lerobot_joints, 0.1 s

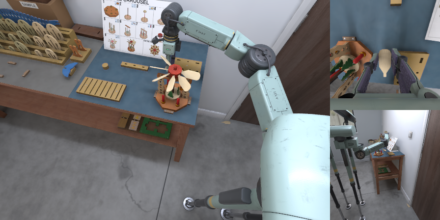R joints -14 103 -86 62 -75 101 -12, 645 456 930, -10 0 -100, 100 0 -10, 33. Torso joints 609. Base. Camera 35 333 1541, 50 12 -86, 23 -97 0
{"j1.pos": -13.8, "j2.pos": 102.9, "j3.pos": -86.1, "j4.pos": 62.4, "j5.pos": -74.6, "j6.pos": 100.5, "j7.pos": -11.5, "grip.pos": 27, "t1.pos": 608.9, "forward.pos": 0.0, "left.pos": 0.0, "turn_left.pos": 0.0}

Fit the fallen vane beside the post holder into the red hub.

{"j1.pos": -12.4, "j2.pos": 102.9, "j3.pos": -84.7, "j4.pos": 61.3, "j5.pos": -71.4, "j6.pos": 101.3, "j7.pos": -3.8, "grip.pos": 23, "t1.pos": 608.9, "forward.pos": 0.0, "left.pos": 0.2, "turn_left.pos": 0.0}
